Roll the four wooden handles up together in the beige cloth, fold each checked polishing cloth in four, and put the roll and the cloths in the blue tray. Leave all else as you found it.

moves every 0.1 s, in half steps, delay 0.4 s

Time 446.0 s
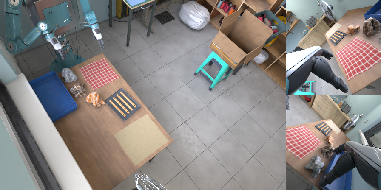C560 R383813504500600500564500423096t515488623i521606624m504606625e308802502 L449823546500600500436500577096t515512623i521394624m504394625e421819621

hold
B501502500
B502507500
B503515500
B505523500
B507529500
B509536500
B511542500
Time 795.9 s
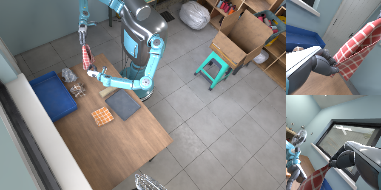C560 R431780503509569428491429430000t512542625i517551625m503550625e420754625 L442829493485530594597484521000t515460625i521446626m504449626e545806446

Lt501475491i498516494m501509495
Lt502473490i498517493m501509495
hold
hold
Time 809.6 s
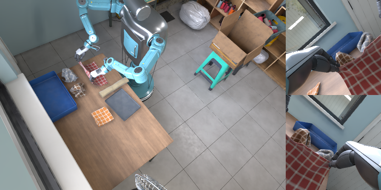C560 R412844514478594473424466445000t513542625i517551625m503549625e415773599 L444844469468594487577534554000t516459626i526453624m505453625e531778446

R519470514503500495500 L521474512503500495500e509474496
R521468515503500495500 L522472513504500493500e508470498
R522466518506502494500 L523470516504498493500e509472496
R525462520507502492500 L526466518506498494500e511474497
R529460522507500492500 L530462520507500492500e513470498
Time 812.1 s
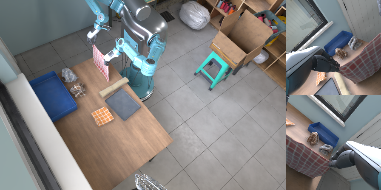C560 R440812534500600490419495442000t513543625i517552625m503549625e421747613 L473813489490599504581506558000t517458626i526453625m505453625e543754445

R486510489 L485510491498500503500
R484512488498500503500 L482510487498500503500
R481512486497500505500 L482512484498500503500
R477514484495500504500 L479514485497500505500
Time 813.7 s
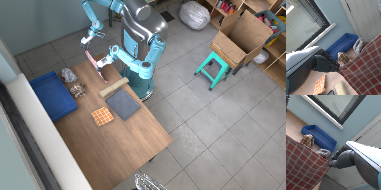C560 R426821524491598482420482443000t513542625i517551625m503549625e418755609 L458822479481598497580517557000t517459626i526453624m505453625e538762444

hold
hold
hold
hold
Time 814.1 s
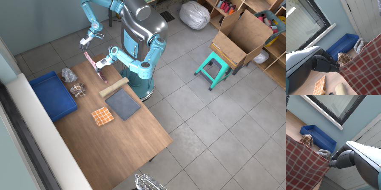C560 R425822523490598482420481443000t513542625i517551625m503549625e418756608 L457823478479598497580519557000t517459626i526453624m505453625e538762444

hold
R500484500501500498500 L500484500501500498500
R502468501502500497500 L502468501500500496500
R507458504502500497500 L507458504500500496500
R512456507505500496500 L511458509503500495500
R517456510506500494500 L516458512504500493500
R521458515504500493500 L521458515504500493500e513468506
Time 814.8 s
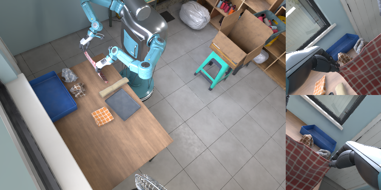C560 R425820523490598482420482443000t513542625i517551625m503549625e418754609 L457821478480598497580518557000t517459626i526453625m505453625e538760444

R529462522505500491500 L530462523505500491500e516466505
R537468527508500491500e515468514 L537468527505500491500
R540482527507500492500 L538480526505500491500
R537492524506500494500 L537492524504500493500
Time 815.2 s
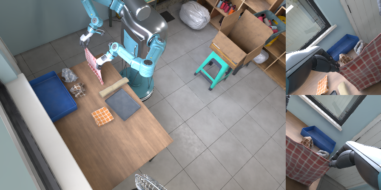C560 R428811525494599485419486443000t513542625i517551625m503549625e420749612 L460812480484599499581513557000t517459626i526453625m505453625e541755445

R530500523504500493500 L530500523504500493500
R524504519503500495500 L525502520503500495500
R514502511 L516504512
L505502503
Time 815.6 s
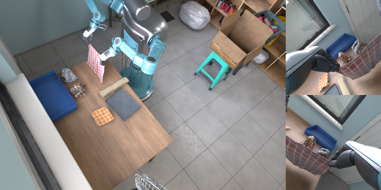C560 R436805531499599489419493442000t513543625i517551625m503549625e422744615 L468806486490599503581507558000t517458626i526453625m505453625e544750446

R501500498
hold
hold
hold
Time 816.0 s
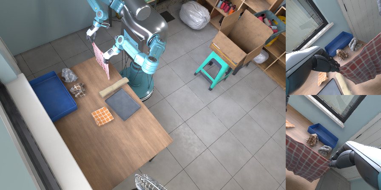C560 R440805535502600491419496442000t513543625i517551625m503549625e423744616 L473807489492600504581504558000t517458626i526453625m505453625e544750446

hold
hold
hold
hold
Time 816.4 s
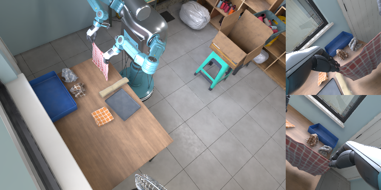C560 R440805534502600491419496442000t513543625i517551625m503549625e423744615 L473807489492600504581504558000t517458626i526453625m505453625e544750446

hold
hold
hold
hold
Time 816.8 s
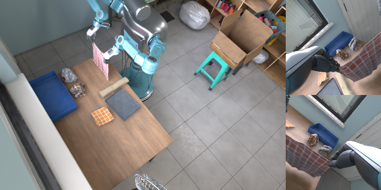C560 R440805534502600491419496442000t513543625i517551625m503549625e423744615 L473807489492600504581504558000t517458626i526453625m505453625e544750446

hold
hold
hold
hold
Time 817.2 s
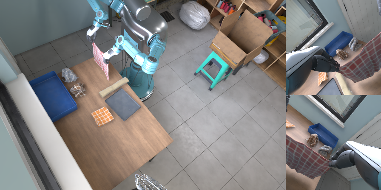C560 R440805534502600491419496442000t513543625i517551625m503549625e423744615 L473807489492600504582504558000t517458626i526453625m505453625e544750446

hold
hold
hold
hold
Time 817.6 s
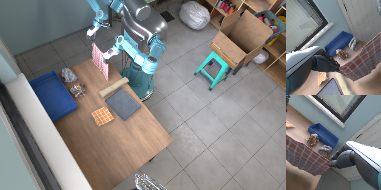C560 R440805534502600491419496442000t513543625i517551625m503549625e423744615 L473807489492600504582504558000t517458626i526453625m505453625e544750446

hold
hold
hold
hold
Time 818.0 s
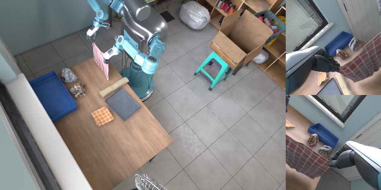C560 R440805534502600491419496442000t513543625i517551625m503549625e423744615 L473807489492600504582504558000t517458626i526453625m505453625e544750446

hold
hold
hold
hold
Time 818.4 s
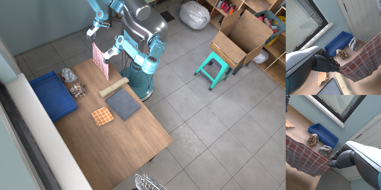C560 R440805534502600491419496442000t513543625i517551625m503549625e423744615 L473807489492600504582504558000t517458626i526453625m505453625e544750446

hold
hold
hold
hold
